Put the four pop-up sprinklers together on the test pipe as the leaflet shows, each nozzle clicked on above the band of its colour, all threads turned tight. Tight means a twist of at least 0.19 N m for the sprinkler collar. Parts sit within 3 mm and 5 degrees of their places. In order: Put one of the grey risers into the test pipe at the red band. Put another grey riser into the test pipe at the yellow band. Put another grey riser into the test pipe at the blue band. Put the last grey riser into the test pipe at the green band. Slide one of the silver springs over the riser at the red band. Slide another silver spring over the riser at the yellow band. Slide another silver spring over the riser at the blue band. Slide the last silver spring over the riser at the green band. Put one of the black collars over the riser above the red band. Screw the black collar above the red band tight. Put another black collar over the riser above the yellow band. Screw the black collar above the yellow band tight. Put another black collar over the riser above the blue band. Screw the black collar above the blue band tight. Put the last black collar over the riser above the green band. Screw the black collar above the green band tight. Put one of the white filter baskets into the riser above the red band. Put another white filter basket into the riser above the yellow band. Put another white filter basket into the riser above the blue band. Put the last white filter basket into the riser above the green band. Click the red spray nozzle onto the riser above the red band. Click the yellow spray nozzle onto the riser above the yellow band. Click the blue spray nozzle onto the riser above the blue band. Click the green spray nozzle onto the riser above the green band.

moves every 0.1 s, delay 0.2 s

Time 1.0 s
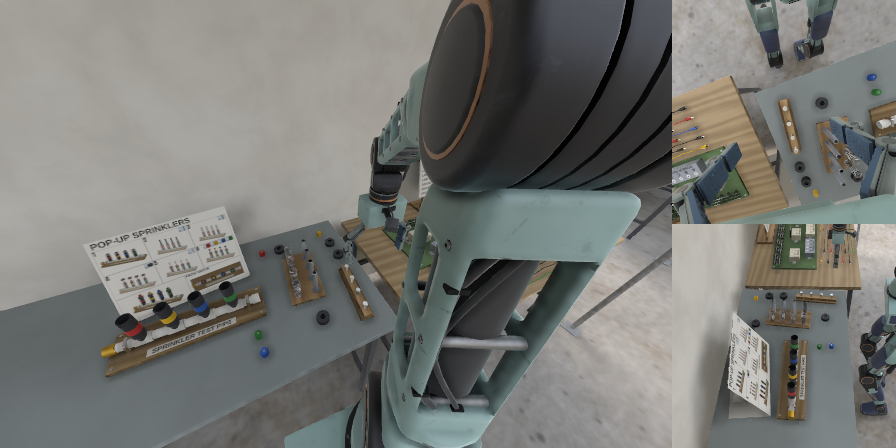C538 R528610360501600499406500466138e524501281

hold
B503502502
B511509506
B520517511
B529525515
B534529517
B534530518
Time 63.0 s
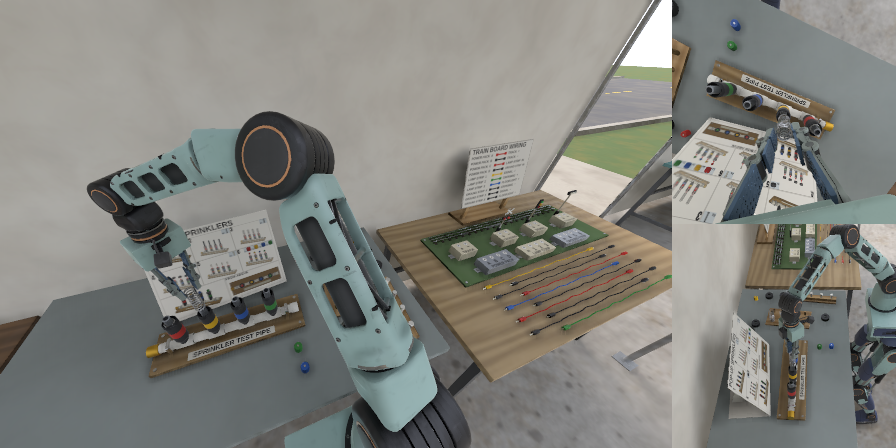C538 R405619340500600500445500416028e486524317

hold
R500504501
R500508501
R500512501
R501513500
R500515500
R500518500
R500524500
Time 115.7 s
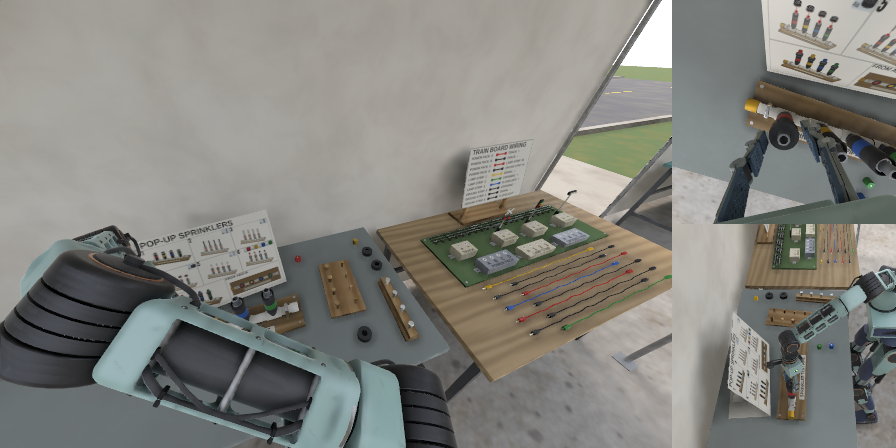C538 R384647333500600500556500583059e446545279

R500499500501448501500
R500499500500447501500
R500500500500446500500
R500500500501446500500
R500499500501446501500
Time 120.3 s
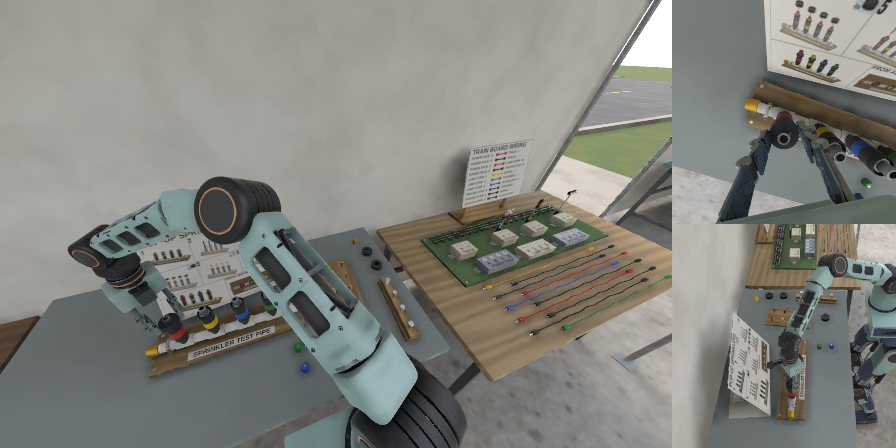C538 R384647333500600500573500569047e465544318

R500501499499553500500
R500501499499553500500
R500500500499552500500
R500501500500552500500
R500501500500552499500
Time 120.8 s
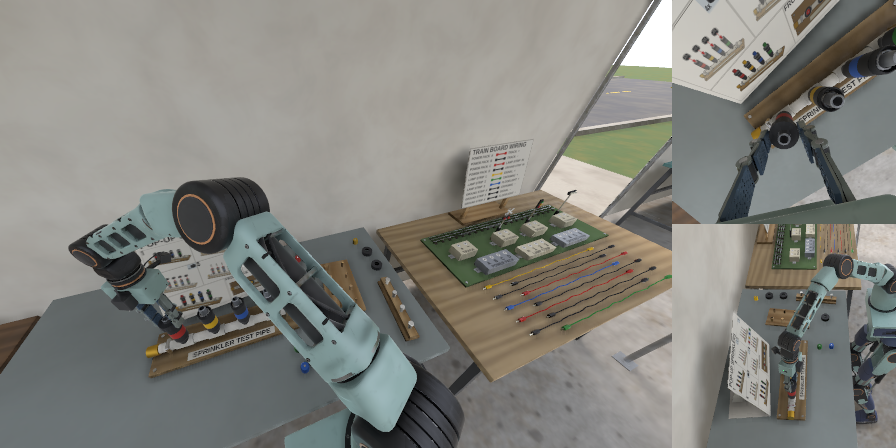C538 R384647333500600500597500476047e462541312

R500501500499552499500
R500500500499552500500
R500500500499552499500
R500501500499553499500
R500500500499552500500
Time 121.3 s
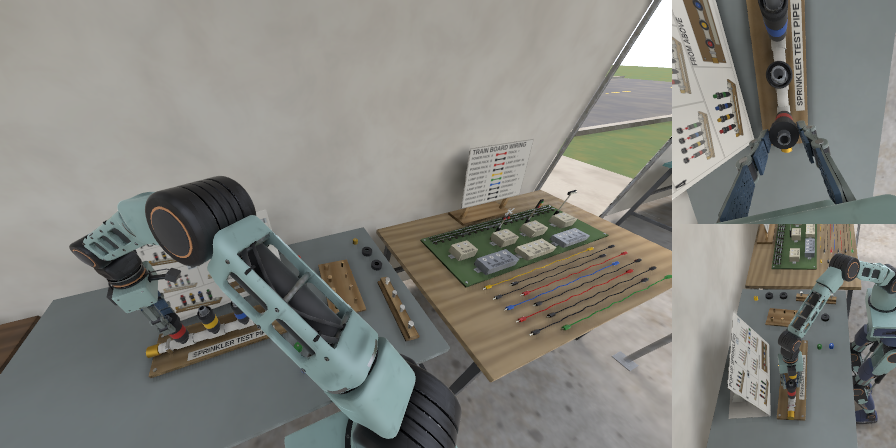C538 R384647333499600500532501405047e459539305

R500500500499551500500
R500501500498552500500
R500501500498552500500
R500500500499552500500
R500500500499552500500
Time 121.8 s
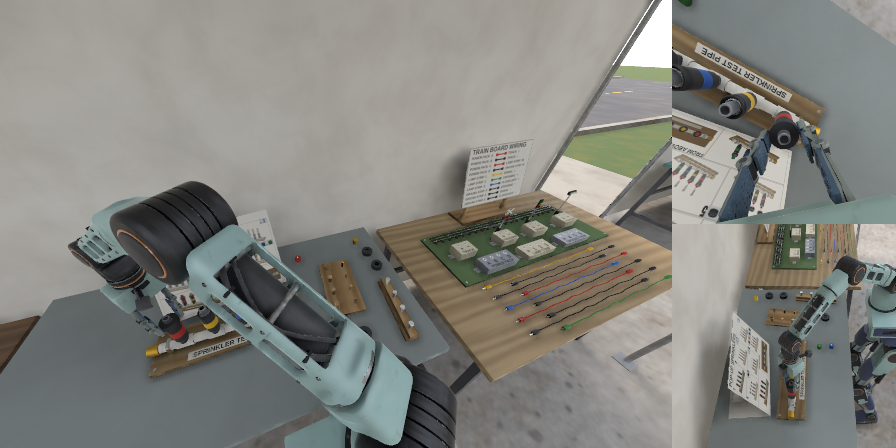C538 R384647333500600500438501421047e456539299

R500500500499552500500
R500501500499552500500
R500501500500552500500
R500501500500551500500
R500501500500552500500
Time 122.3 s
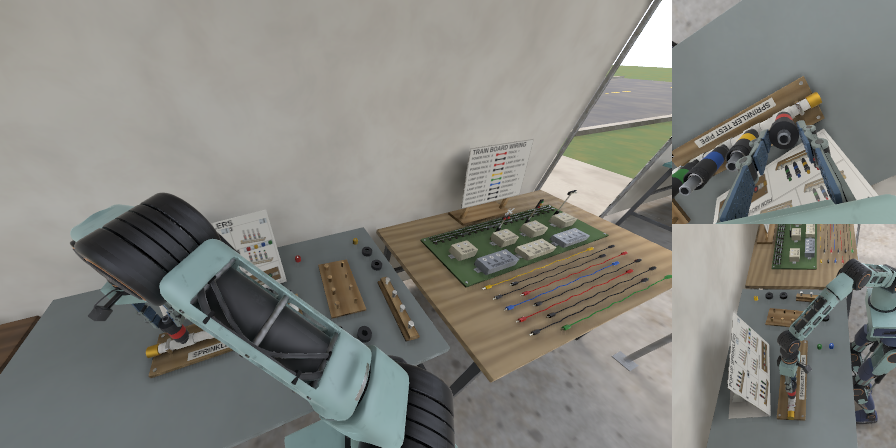C538 R384647333500600499400500509047e453540293

R499501500500552500500
R499501500500552500500
R499501500499552499500
R499501500499553499500
R499501500499552500500
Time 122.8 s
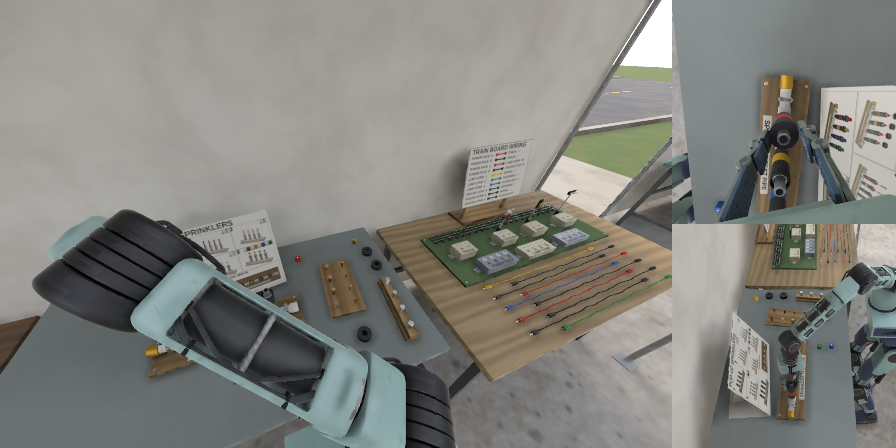C538 R384647333500600500453500588047e450541286

R500501501499549500500e493507487
R501500501499546499500
R501500500500541499500
R500500500500533500500
R500500500498517500500
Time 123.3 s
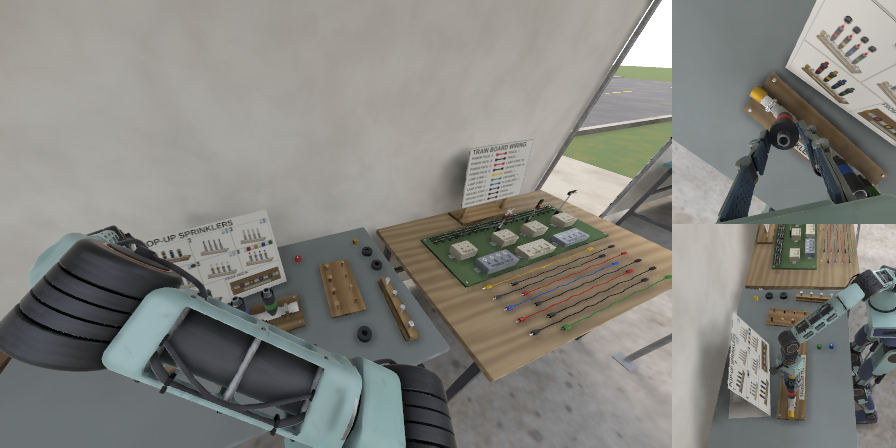C538 R384647333500600500540500592047e447544279

hold
R500500500500501500500
hold
hold
R500500500500501500524
hold
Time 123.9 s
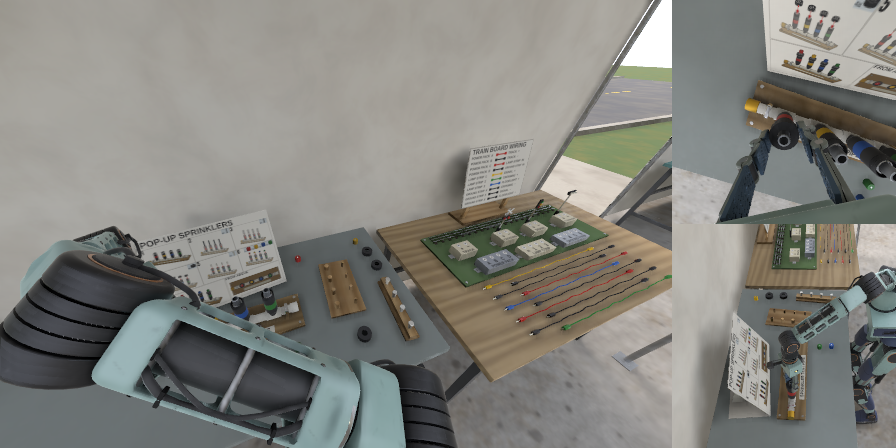C538 R384647333500600500559500581046e446545279

hold
hold
hold
hold
R500498500
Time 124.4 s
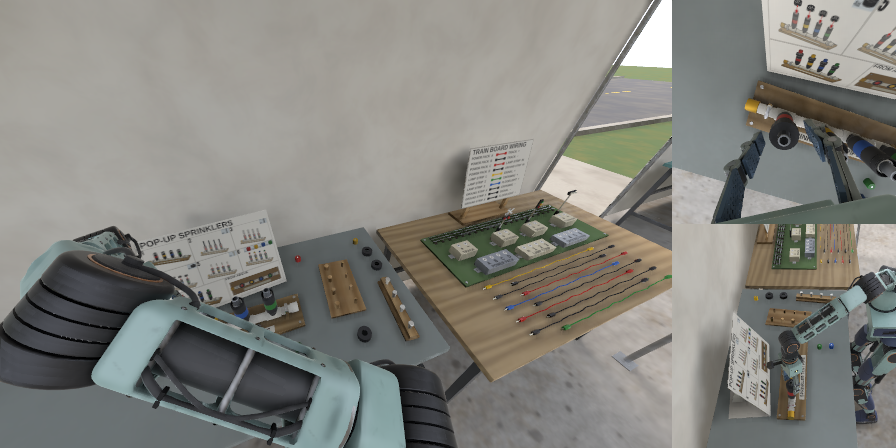C538 R384647333500600500559500581070e446545279

R500492500
R501483500
R504472500500498500500
R512469501500495500500
R529479501500488500500
R543492502500481500500
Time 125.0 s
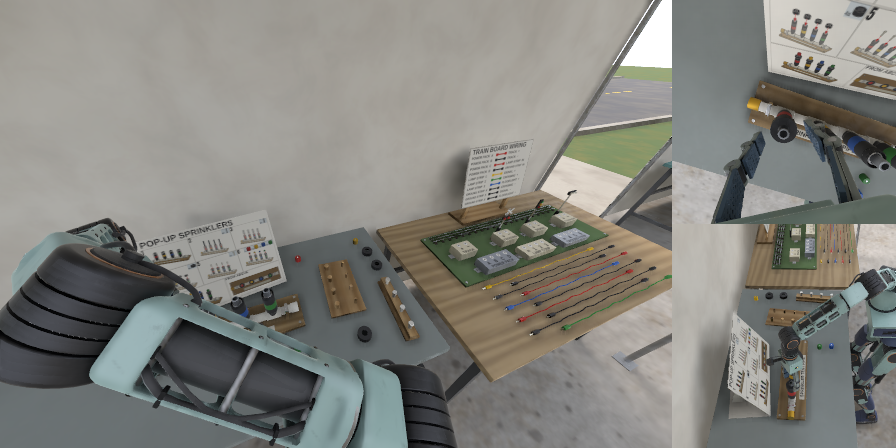C538 R385638333500600500558500582070e450539278

R549498502500478500500
R552500502500477499500
R553501502500477499500
R554501503501476499500
R553500503501476499500
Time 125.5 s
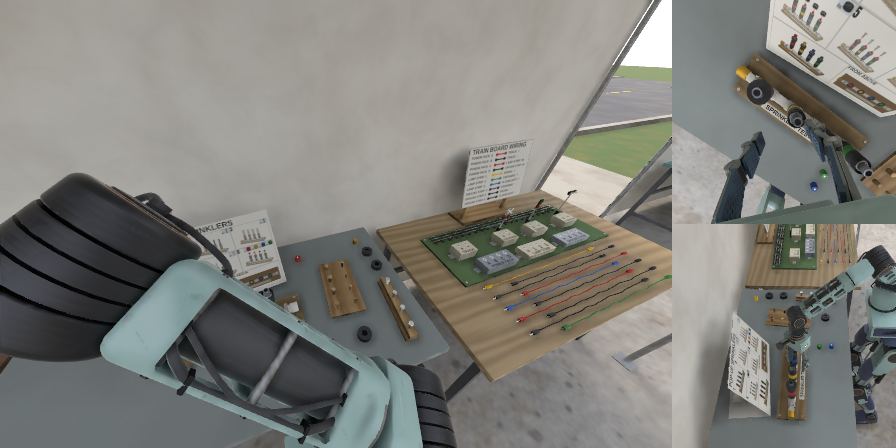C538 R410634334499600500523500597070e466521278

R553501502500476499500
R554502503500477499500
R553503503500477499500
R552505503500477499500
R553507503500476499500
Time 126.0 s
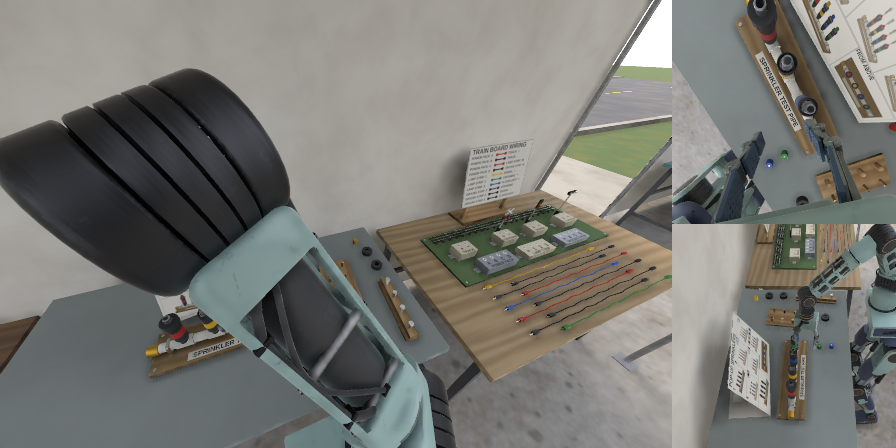C538 R439635336499600500478500598070e484510281

R552508503500477499500
R553509503501477499500
R552510503501477499500
R552512503500477499500
R551513503500477499500
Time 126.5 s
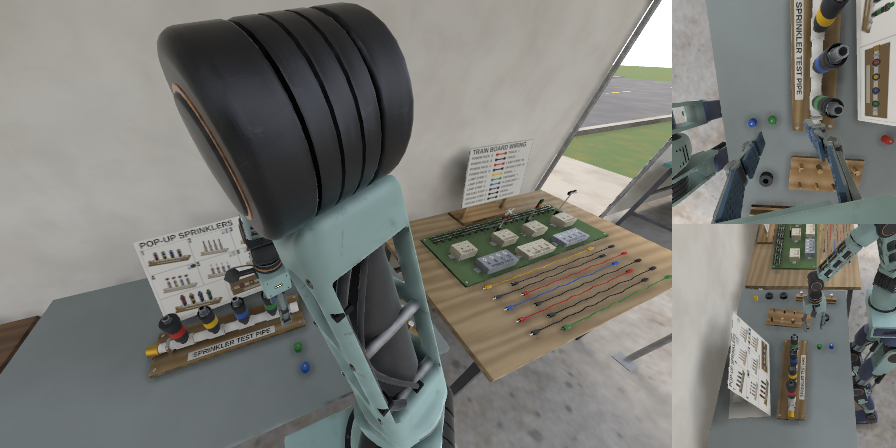C538 R469639337499600500438499578070e499505284

R551514503500477499500
R550514503501477499500
R551515503501477499500
R551515503501478499500
R550517503500478499500
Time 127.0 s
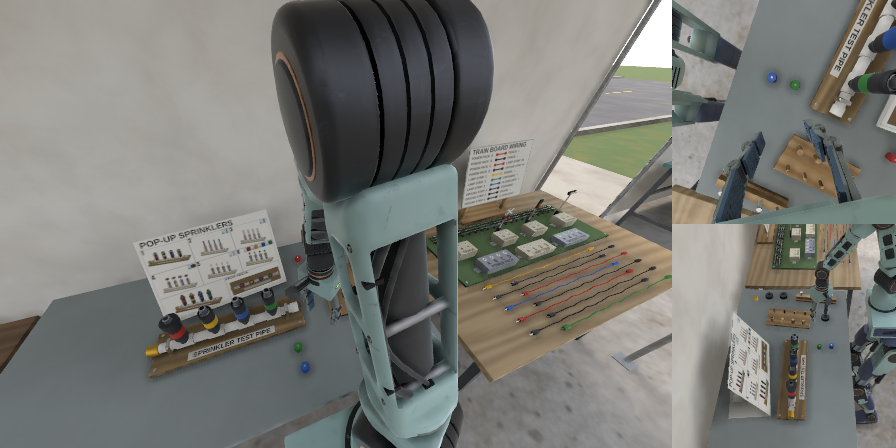C538 R497647339499600500410499544070e507504289

R547522503500479498500
R542529503501481498500
R530536502501486499500
R519538501500492499500
R508531501
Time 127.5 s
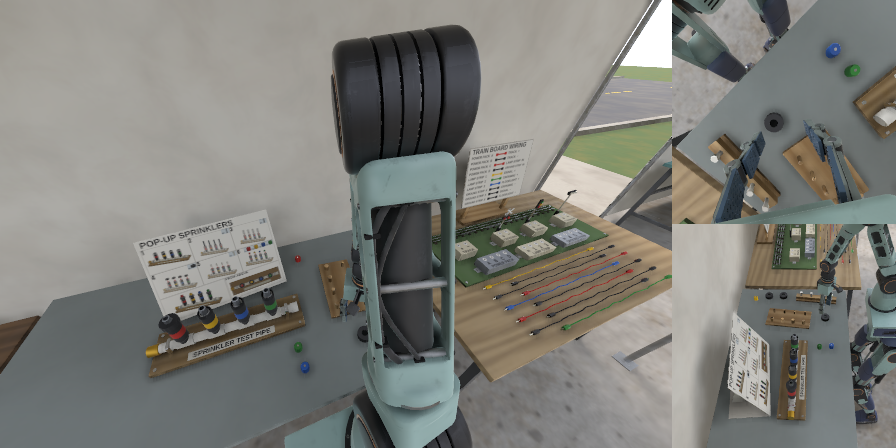C538 R522659340499600500400499508070e515510308

R502521500
R500512500
R500505500
hold
hold
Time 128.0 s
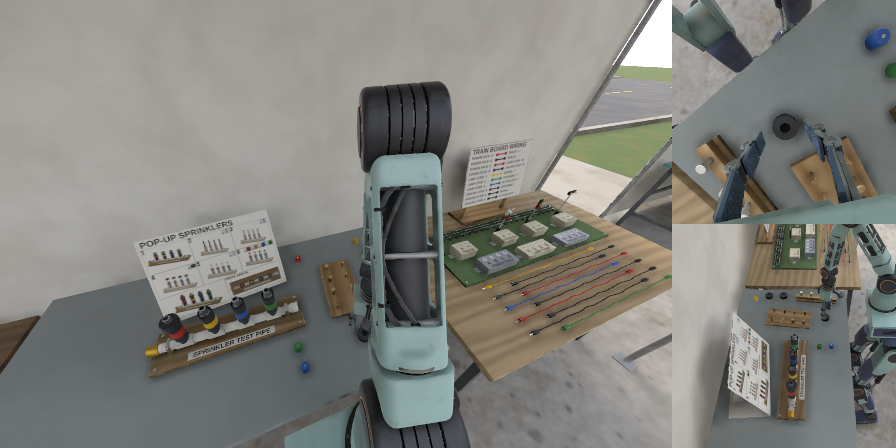C538 R525673340500600500400500503070e519517320

R500500500
hold
hold
R500504500500499500500
R500508500
R500513500
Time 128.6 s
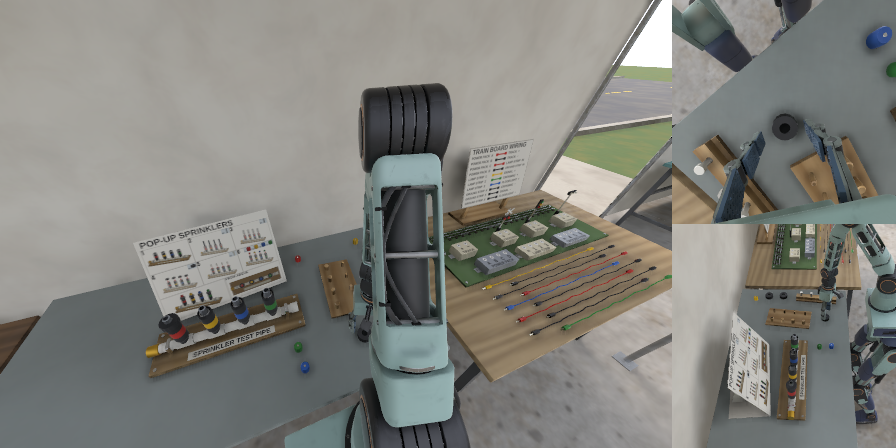C538 R525673340500600500400500503070e519517321

R499516500
R499513500
R499508500
hold
R500501500
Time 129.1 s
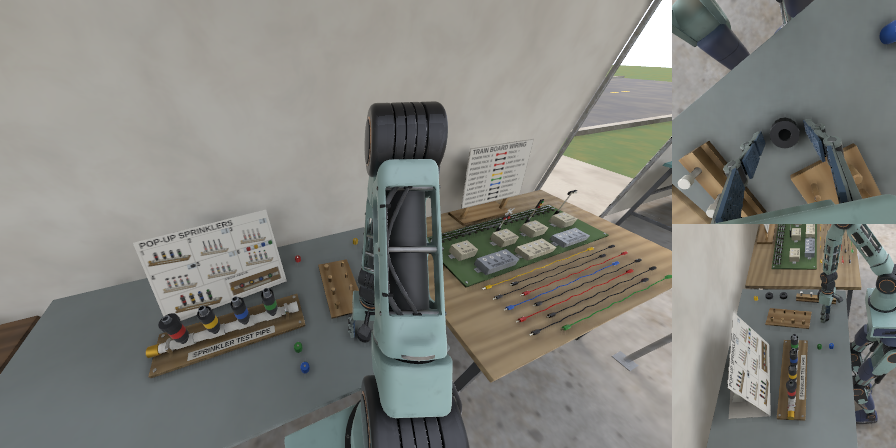C538 R525680340500600500400500502070e522523327

hold
R501500500500500500466
hold
hold
hold
